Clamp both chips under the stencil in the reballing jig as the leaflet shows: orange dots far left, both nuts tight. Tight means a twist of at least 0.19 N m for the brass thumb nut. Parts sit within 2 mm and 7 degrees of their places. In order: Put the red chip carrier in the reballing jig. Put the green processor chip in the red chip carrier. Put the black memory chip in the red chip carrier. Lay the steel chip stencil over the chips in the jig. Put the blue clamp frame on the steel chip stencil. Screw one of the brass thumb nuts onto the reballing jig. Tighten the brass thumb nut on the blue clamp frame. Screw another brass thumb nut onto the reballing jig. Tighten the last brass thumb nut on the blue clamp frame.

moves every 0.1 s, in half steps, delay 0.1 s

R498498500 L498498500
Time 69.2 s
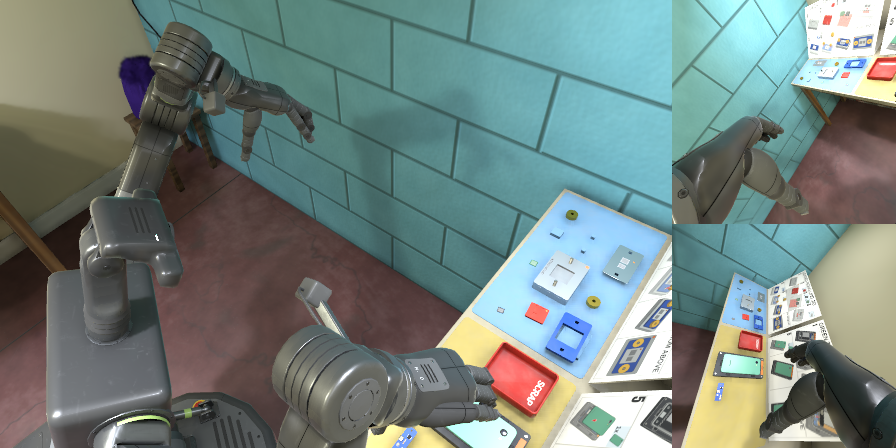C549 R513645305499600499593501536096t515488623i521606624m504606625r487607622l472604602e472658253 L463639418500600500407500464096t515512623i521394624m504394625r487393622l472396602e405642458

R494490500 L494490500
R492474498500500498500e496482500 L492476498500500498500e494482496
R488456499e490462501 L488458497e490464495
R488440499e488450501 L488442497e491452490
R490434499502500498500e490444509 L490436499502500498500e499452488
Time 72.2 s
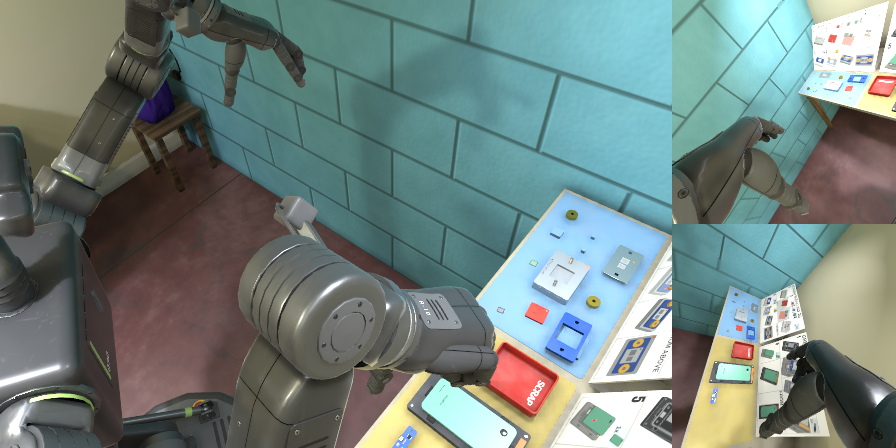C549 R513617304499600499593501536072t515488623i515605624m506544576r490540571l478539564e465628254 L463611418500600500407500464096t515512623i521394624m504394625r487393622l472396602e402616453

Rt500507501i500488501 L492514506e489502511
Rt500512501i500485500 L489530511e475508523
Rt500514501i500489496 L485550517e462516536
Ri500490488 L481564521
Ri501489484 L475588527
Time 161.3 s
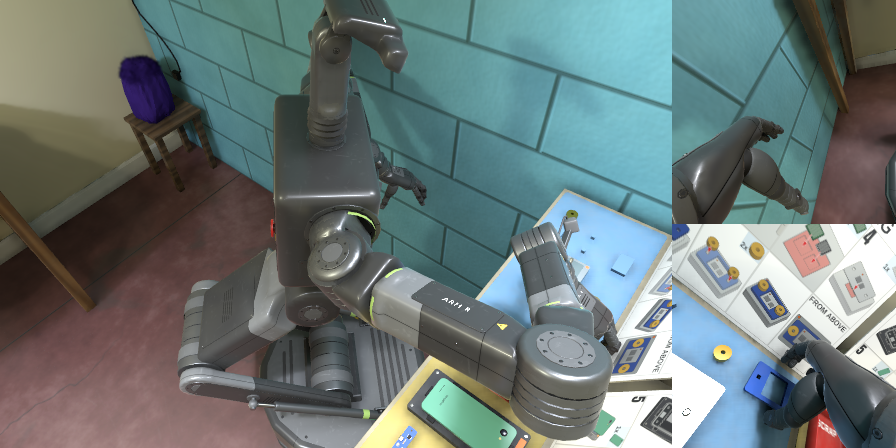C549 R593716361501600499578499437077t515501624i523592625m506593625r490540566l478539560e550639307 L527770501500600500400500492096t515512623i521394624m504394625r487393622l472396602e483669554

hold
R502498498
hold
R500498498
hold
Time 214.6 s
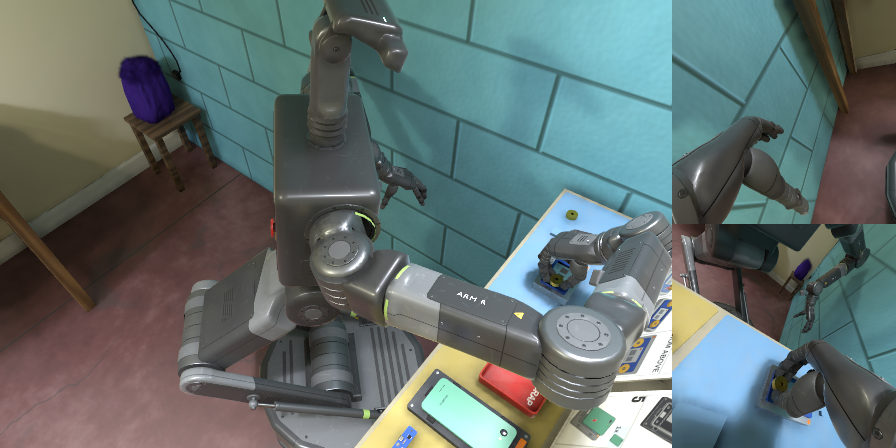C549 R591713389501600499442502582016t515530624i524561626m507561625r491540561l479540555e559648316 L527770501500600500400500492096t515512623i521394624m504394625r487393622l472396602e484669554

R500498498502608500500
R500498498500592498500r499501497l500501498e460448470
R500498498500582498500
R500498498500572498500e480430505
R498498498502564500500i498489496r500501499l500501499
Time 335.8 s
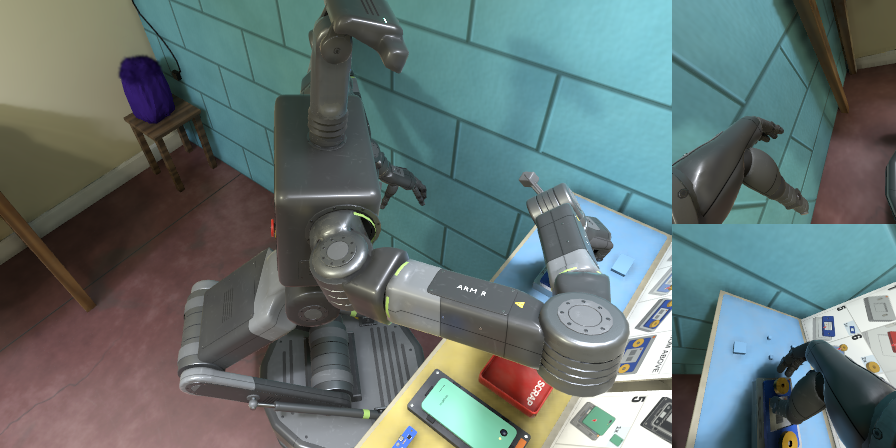C549 R603713404499600499596501529038t514520624i524572625m506574625r490541560l478540555e561645320 L527770501500600500400500492096t515512623i521394624m504394625r487393622l472396602e484669554

Rr500500504
Rt501501500m500499500r500500502l500500502
Rr500500502
Rl500500502
Rl501499502
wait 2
R500498498500484500500
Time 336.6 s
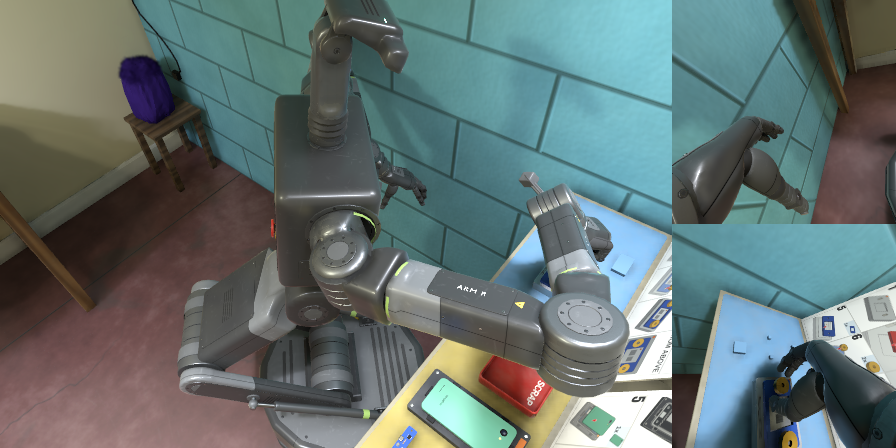C549 R603713404499600499596501529037t515521624i524572625m506573626r491540566l479539559e561645320 L527770501500600500400500492096t515512623i521394624m504394625r487393622l472396602e484669554

R500498496500464500500
R500498494500442500500e478494467
R500498494500428500500e478486471
R500496496502422500500
R500498496502424500500
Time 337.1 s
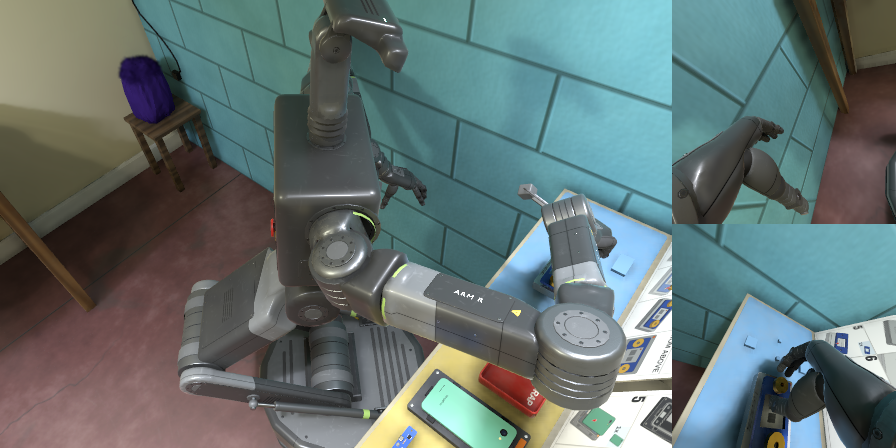C549 R603713403499600498581502559036t515521624i524572625m506573626r491540566l479539559e558643316 L527770501500600500400500492096t515512623i521394624m504394625r487393622l472396602e484668554

R502498496502426500500
R500498498502428500500
R498498498502430500500
R498498500502440500500t500504500i500496500m500495500
R498498500500458500500t500505500i500495500m500494500
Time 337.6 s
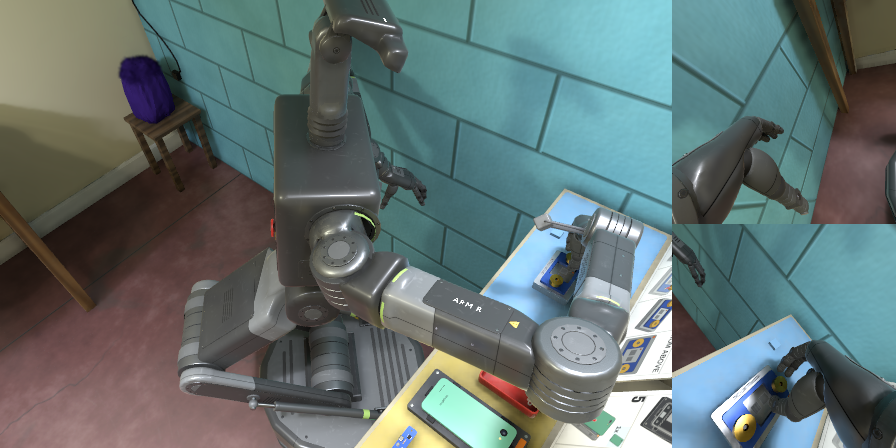C549 R603713402500600499532501595036t515521624i524572625m506573626r491540566l479539559e558649314 L527770501500600500400500492096t515512623i521394624m504394625r487393622l472396602e484669554

R498498500500478498500t500505500i500495500m500494500
R498498498500492498500t500505500i500495500m500494500
Rt500504500i500495500m500494500
Rt500505500i500495500m500494500
R500500498500504500500t500499500i500495500m500494500
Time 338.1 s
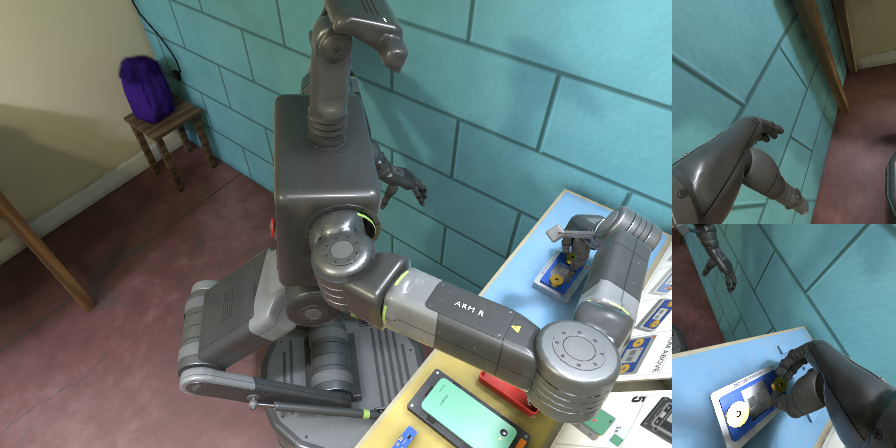C549 R603713402501600499513501599022t515528625i524564625m506563626r491540566l479539559e559652315 L527770501500600500400500492096t515512623i521394624m504394625r487393622l472396602e484669554

R500500498500518500500t500502499i500499500m500498499
R498500498500534500500t501514496i499495498m500494497r500500498l500501499
R498498496500552500500t502526491i498490496m499490494r500500497l500500498
R496498498500562500500t504531488i497486495m499486493l501500497
R498498500500566500500t506529489m499485493r500500497l501500497
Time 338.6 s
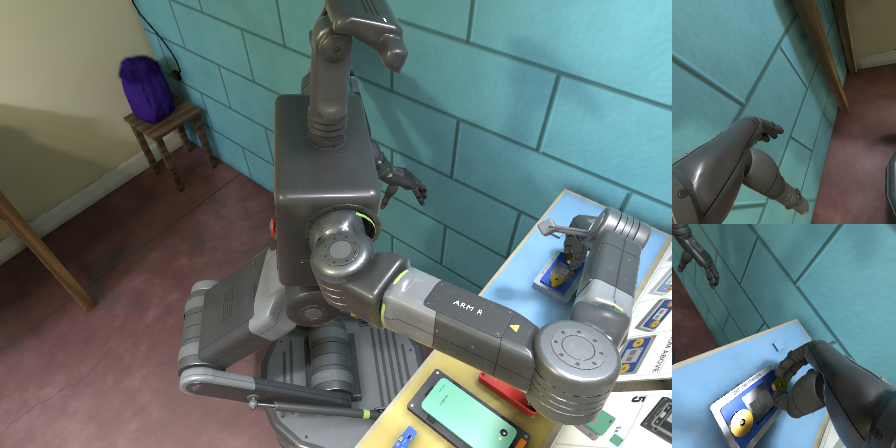C549 R603713402500600499532501595017t513530624i524562625m507562626r491540565l479539558e558649314 L527771501500600500400500492096t515512623i521394624m504394625r487393622l472396602e484669554

R498496502500566500500t508528489m499484493r500500497e498462506
R498496502500568500500t510527490i497486495l500500498
R496496502500568500500t512528489r499500497l500500498
R498496502500570500500
R500498500500566500500t512528489r500501497l500501498
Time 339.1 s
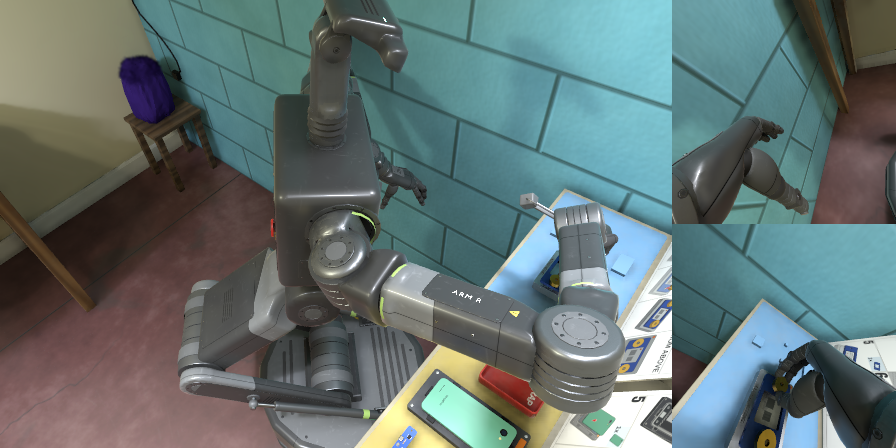C549 R603713403499600498577501564015t510531624i524560625m505561626r490540560l479539554e558642315 L527770501500600500400500492096t515512623i521394624m504394625r487393622l472396602e484669554

R500498500500556500500e517496527
R500498498500540500500t516529489i498489496m500483492r500501498l500501498
R496498502502522500500i498487495m500487493r500501499
R496498504
Rt517529488r499501499l500501499
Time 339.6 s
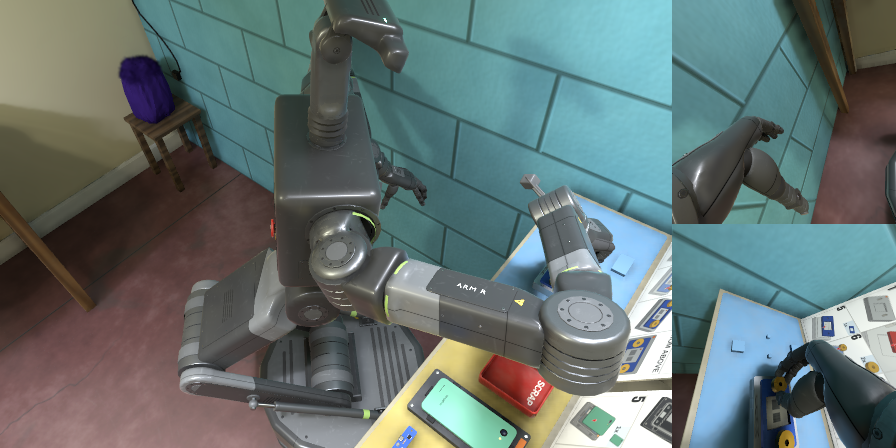C549 R604713403499600499595501530013t508531623i524560625m506559625r490541557l479540552e561642320 L527770501500600500400500492096t515512623i521394624m504394625r487393622l472396602e484669554

hold
Rt514526490m500490495
Rt508512497i498494498m500495498
Rt500499500i500501500m500501500r501500501l500499500
Rt500499500
Rt501499500i500502500m500501500
Rt502499500i500502500m500501500
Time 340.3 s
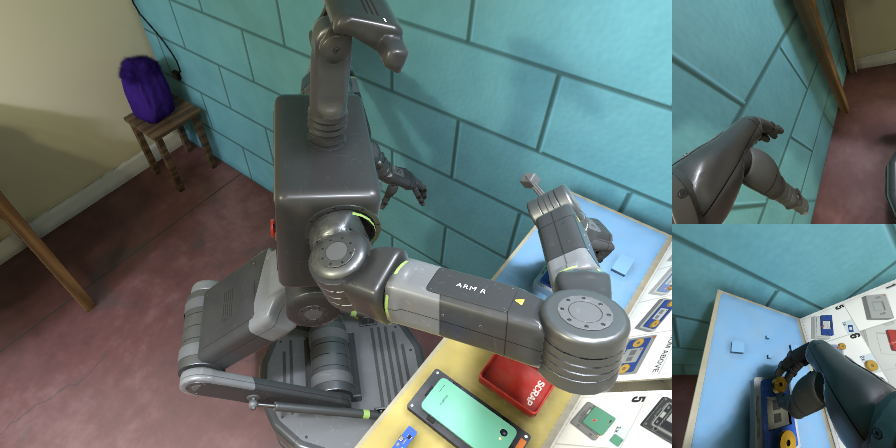C549 R604713403500600499596501528017t507529623i525561625m505560625r490542557l478541551e561642320 L527770501500600500400500492096t515512623i521394624m504394625r487393622l472396602e484669554

Rt502497500i500504500m500503500
Rt505492500i500509500m500511499r499500503l500500503
Rt507491500i499509500m501513499r499499504l501499503
Rt506495501m501509500l501499506
Rt503499501m501502501r500498504l501500504
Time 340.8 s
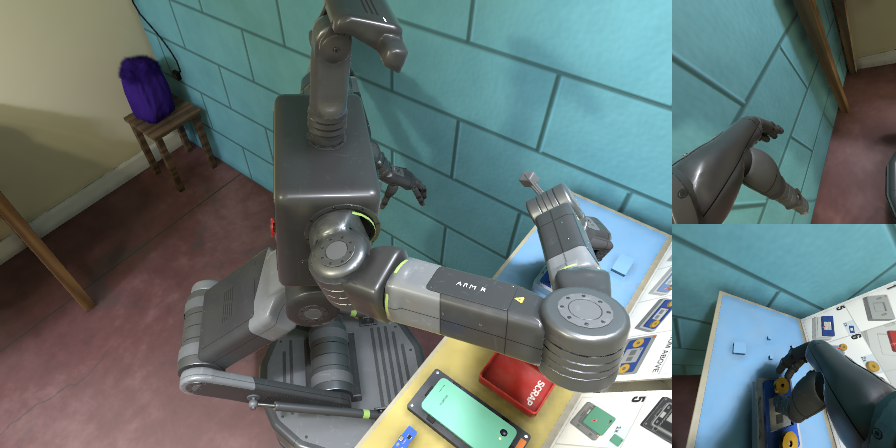C549 R603713404499600500596501529030t510523624i525568625m506568625r490541559l478540552e561642321 L527770501500600500400500492096t515512623i521394624m504394625r487393622l472396602e484669554

Rl500500502
Rr500499503l500500502
hold
Rl500500502
Rr500501501
Rr500501501
Rr500501501
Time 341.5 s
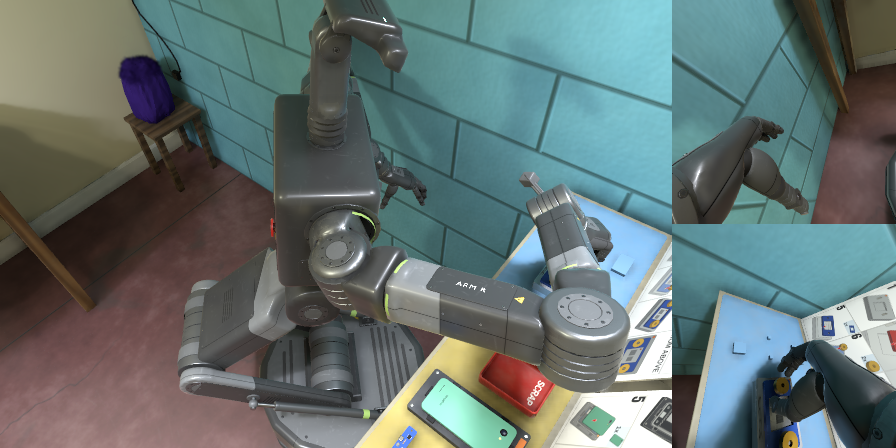C549 R603713404499600499596501529037t515520625i524572625m507573625r490540565l478540559e561642321 L527770501500600500400500492096t515512623i521394624m504394625r487393622l472396602e484669554

R500498498500494500500
R500498496500476500500
R500498494500454500500
R500498494500436500500e481488475
R500498494500426500500
R500496496500424500500
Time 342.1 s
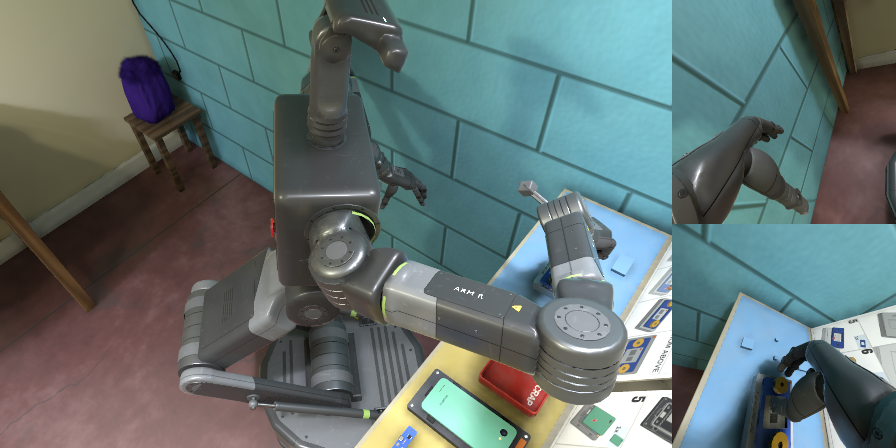C549 R603714403499600499585502552037t515520625i524572625m507573625r490540566l478540559e559642317 L527770501500600500400500492096t515512623i521394624m504394625r487393622l472396602e484669554

R500498498502426500500
R500498500502428498500
R500498500502430498500e506558494
R498498498500432500500
R496500498500442500500t500506500i500496500m500495500
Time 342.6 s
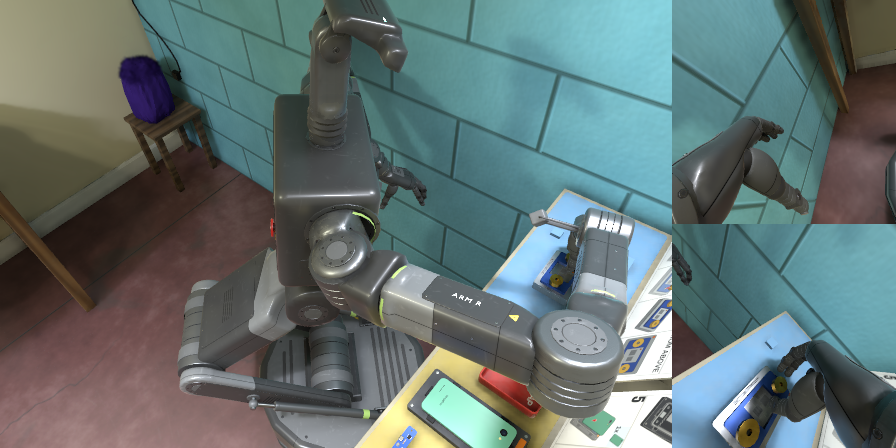C549 R603713403500600499540501592037t515520625i524572625m507573625r490540566l478540559e557646314 L527770501500600500400500492096t515512623i521394624m504394625r487393622l472396602e484669554

R496498500500462500500
R496498498500482500500t500506500i500496500m500495500
Rt500505500i500496500m500495500
Rt500505500i500496500m500495500
Rt500505500i500496500m500495500
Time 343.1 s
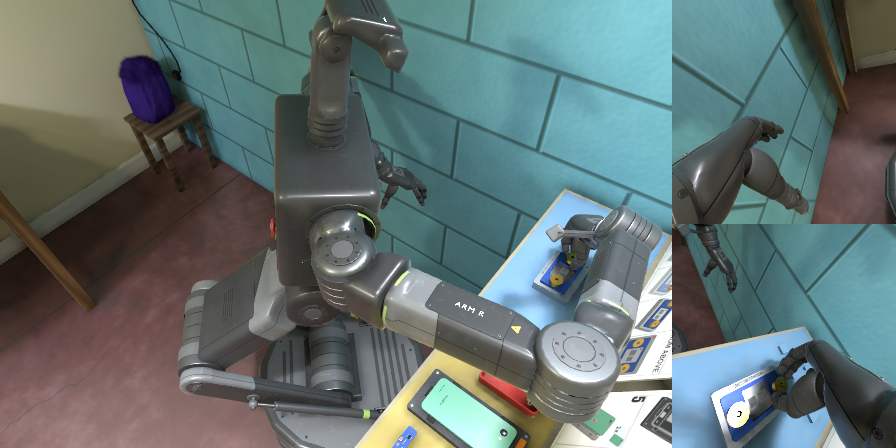C549 R602713402500600499512501599025t515527625i524567625m507567625r490540566l478540559e559653315 L527770501500600500400500492096t515512623i521394624m504394625r487393622l472396602e484669554

R498500500500506500500t500499500i500496500m500495500
R498500500500520500500i500496500m500500499
R498500500500538500500i500496500m500500499
R498498498500554500500i500496500
R498498500500564500500t501508498i499499499m499497499
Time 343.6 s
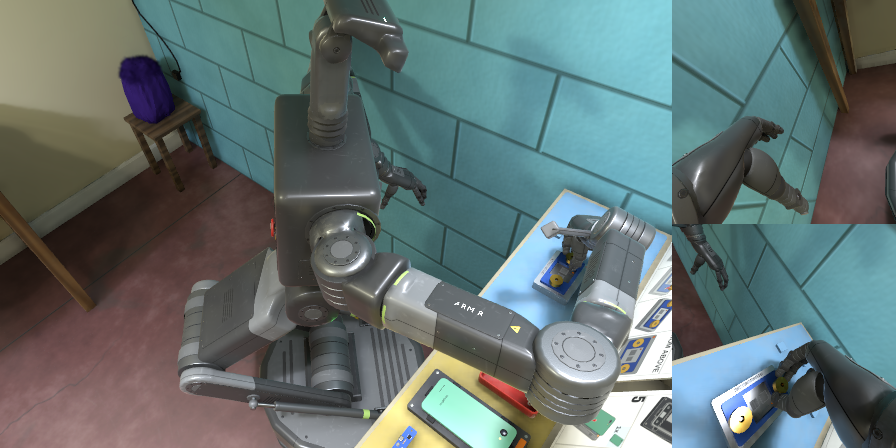C549 R602713403500600498524502597021t514527625i524562625m507564625r490540566l478540559e558651314 L527771501500600500400500492096t515512623i521394624m504394625r487393622l472396602e484669554

R500496500500566498500t502519495i499494498m499492498r500500498l501500498
R500496500502568498500t503528490i498489496m499487495r500500497
R500496500502568500500t504527490i498489496m499486494r500500497l501500497
R500496500502568500500t504520493i498492497m500489495r500500497e511486521
R502496502500568500500t507521493i498492497m500488495r500500497l501500498
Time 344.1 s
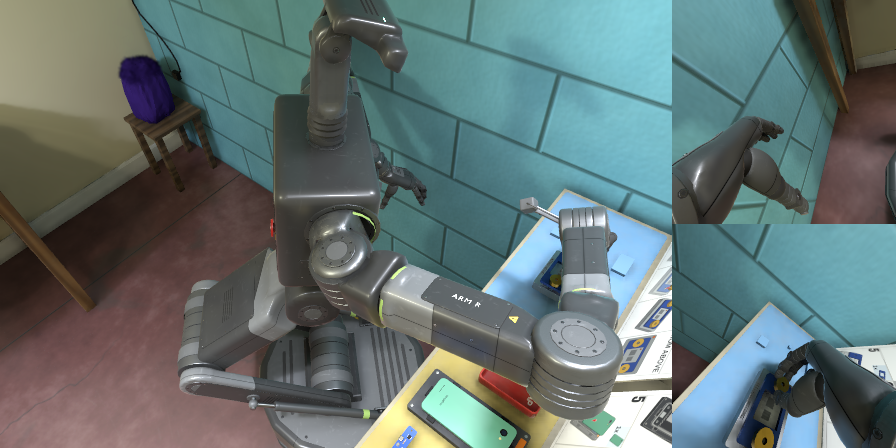C549 R602713403499600499571501571015t511531624i524559625m506563625r490540563l479540557e557644314 L527770501500600500400500492096t515512623i521394624m504394625r487393622l472396602e484669554

R502496500500564500500t509524492i498491497m500486494r500500497l500500498
R502496500500552500500t512527490i498490496m499484493r500500497l500500498
R504496498500536500500t514528489i498490496l500500498
Rm499483492r500501497l500501498
R504496496500508500500i498493497l500501498
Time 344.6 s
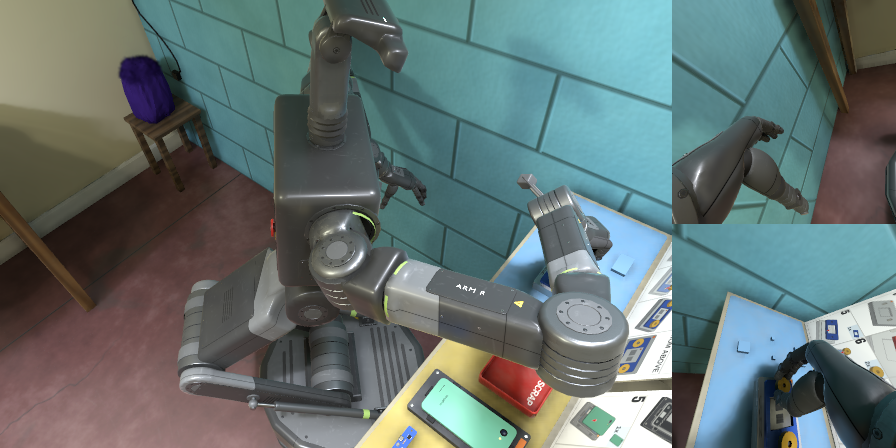C549 R603713404499600499595501532014t514531624i524556624m507564626r490540559l479540554e561643320 L527771501500600500400500492096t515512623i521394624m504394625r487393622l472396602e484669554

Rt501525490i498493498m498481491
Rt495518492i498493497m498484493r500501499l500501499
R497500490t496515493m499486494
Rt495507497i500497498m500492496r500501501l500500501
Rt492491502i501508501m500503499r500498503l501499504
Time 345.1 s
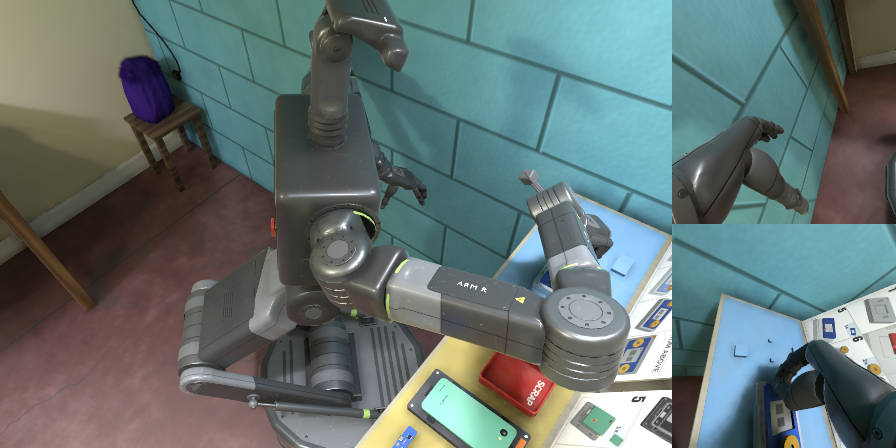C549 R604713405499600500596501529000t524545620i522555623m506560625r490542557l478542551e561643321 L527771501500600500400500492096t515512623i521394624m504394625r487393622l472396602e484669554

Rt491478504i501516502m500511500r500499506l501498507
R497500490498500500500t490474505i501515502m500512501
Rt488471505m500509501r500500503l500499504
Rt489480501r500500502
Rt498496500i500501500r500500502
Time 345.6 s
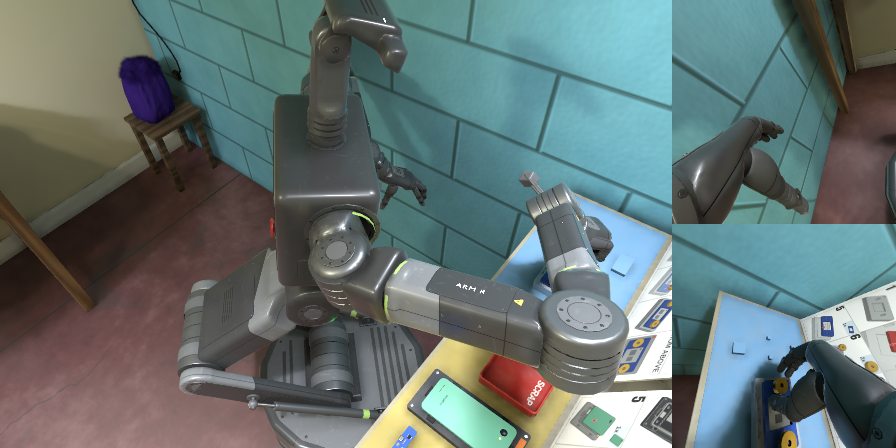C549 R603713403499600499596501529038t514519625i524572625m506573625r490540563l479539559e561643320 L527770501500600500400500492096t515512623i521394624m504394625r487393622l472396602e484669554

Rt502504500r500500502
Rr500500502
Rt502504500
hold
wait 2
R500486498
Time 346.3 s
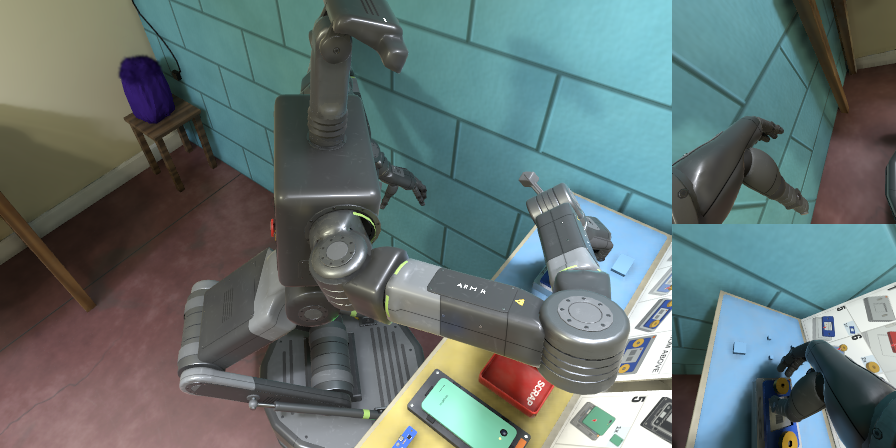C549 R603713404499600499596501529037t515521624i524572625m506573625r490540566l479539559e561643321 L527770501500600500400500492096t515512623i521394624m504394625r487393622l472396602e484669554

R500474498
R498460500
R496452500e492468498
R492434498
R486418499
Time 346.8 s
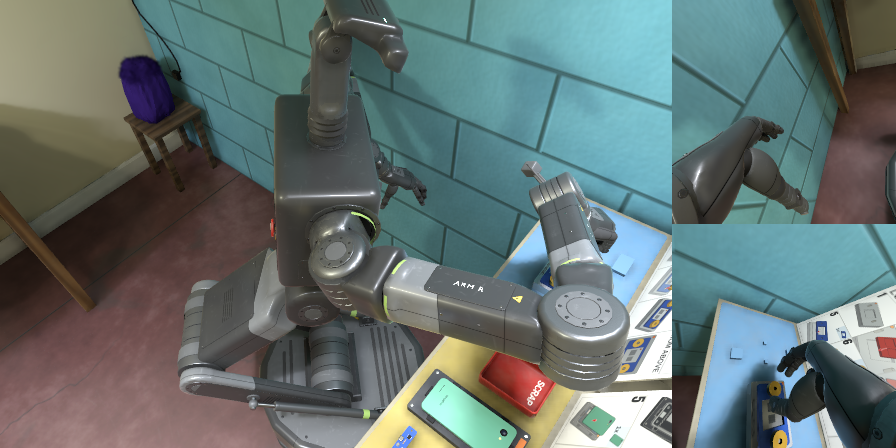C549 R603707404499600499596501529037t515521624i524572625m506573625r490540566l479539559e560640320 L527770501500600500400500492096t515512623i521394624m504394625r487393622l472396602e484669554

R474402497
R460398494
R448410493e471454483
R440432493e473458489
R442462493
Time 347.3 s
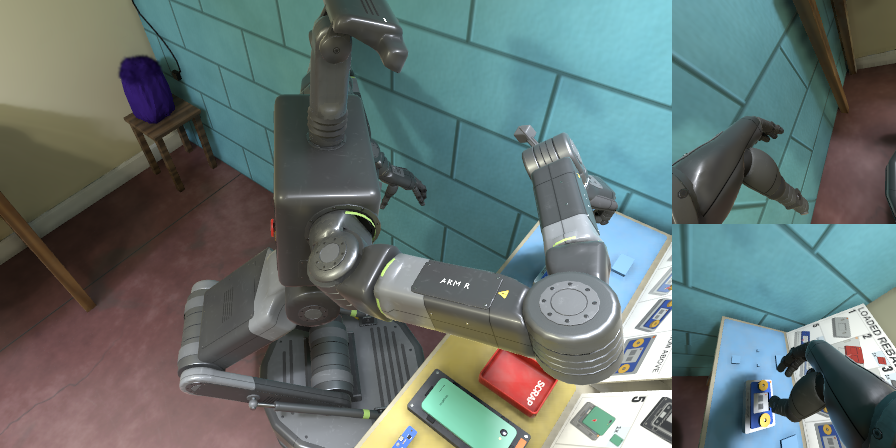C549 R595684403500600499596501529037t515521624i524572625m506573625r490540566l479539559e555629317 L527771501500600500400500492096t515512623i521394624m504394625r487393622l472396602e484669554

R452486494
R472500495
hold
hold
hold
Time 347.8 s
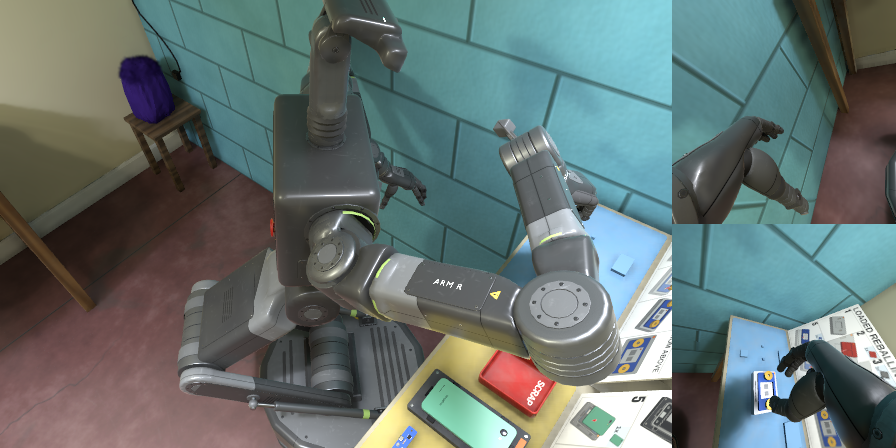C549 R587681403499600499596501529037t515521624i524572625m506573625r490540566l479539559e552626316 L527770501500600500400500492096t515512623i521394624m504394625r487393622l472396602e484669554

hold
hold
hold
hold
hold
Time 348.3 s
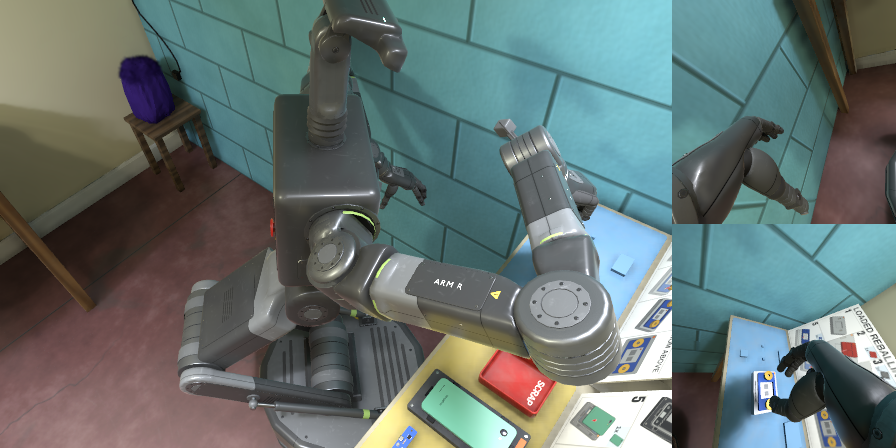C549 R587681403499600499596501529037t515521624i524572625m506573625r490540566l479539559e552626316 L527770501500600500400500492096t515512623i521394624m504394625r487393622l472396602e484669554

hold
hold
hold
hold
hold
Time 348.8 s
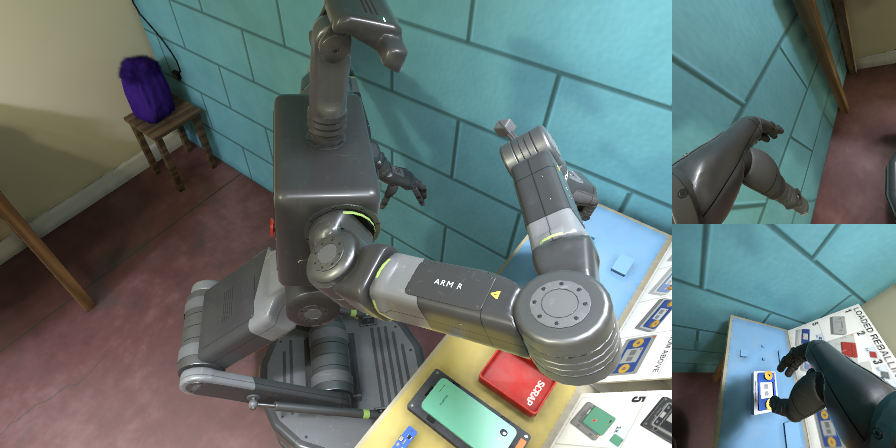C549 R587681403499600499596501529037t515521624i524572625m506573625r490540566l479539559e552626316 L527770501500600500400500492096t515512623i521394624m504394625r487393622l472396602e484669554

done
